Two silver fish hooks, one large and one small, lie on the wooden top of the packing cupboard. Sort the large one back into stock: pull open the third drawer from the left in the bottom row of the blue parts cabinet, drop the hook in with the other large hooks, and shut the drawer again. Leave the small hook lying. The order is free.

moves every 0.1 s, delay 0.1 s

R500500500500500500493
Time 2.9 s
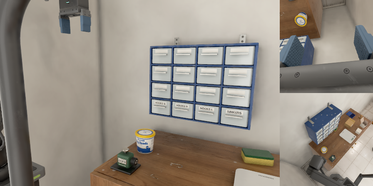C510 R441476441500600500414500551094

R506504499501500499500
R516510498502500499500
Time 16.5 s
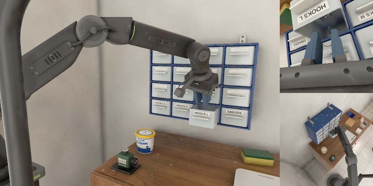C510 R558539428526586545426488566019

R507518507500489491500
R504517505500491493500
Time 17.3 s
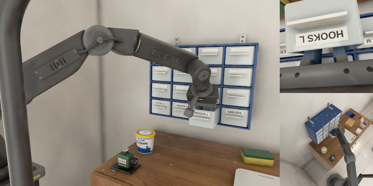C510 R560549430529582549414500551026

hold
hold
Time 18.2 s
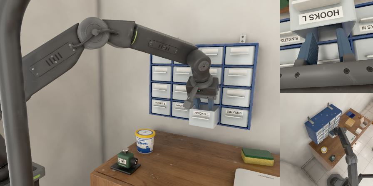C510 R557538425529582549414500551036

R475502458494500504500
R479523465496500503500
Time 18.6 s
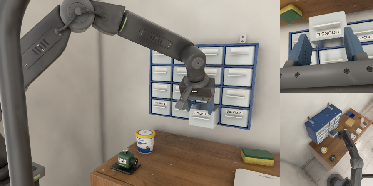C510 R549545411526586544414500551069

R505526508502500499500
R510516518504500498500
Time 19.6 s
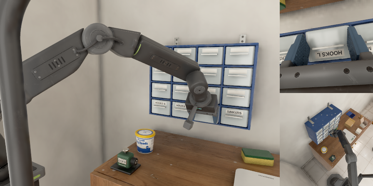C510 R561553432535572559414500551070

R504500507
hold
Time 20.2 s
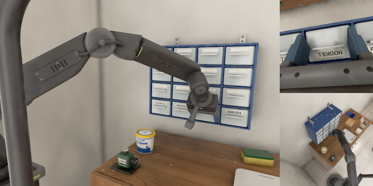C510 R561553432535572560414500551070

R481492467494500504500
R479488464489500507500
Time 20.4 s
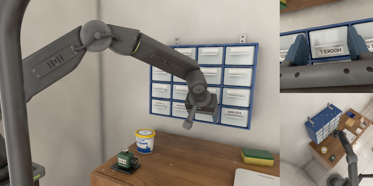C510 R557552425534575557414500551070

R482487469489500507500
R487491478491500505500
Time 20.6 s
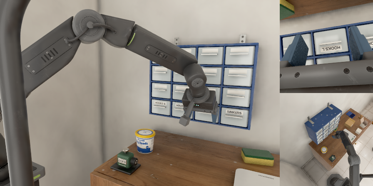C510 R553549419530581551414500551086

R493496488495500503500
hold
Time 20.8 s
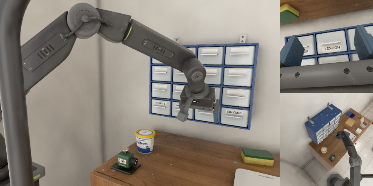C510 R552548416528583548414500551094

R500500499
hold
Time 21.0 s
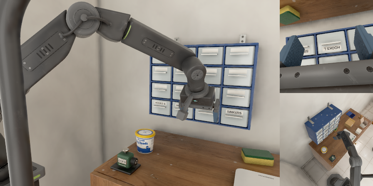C510 R552548416528584547414500551094

hold
hold
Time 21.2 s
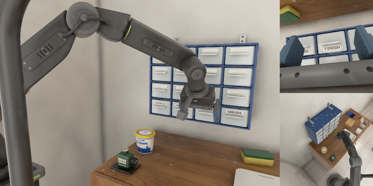C510 R552547415528584547414500551094

hold
hold
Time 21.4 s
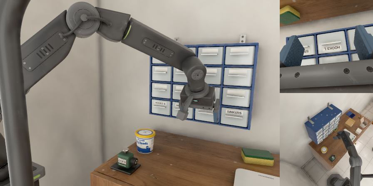C510 R552547415528584547414500551094

hold
hold
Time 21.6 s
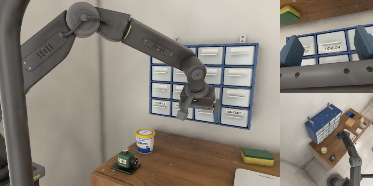C510 R552548416528584547414500551094

done
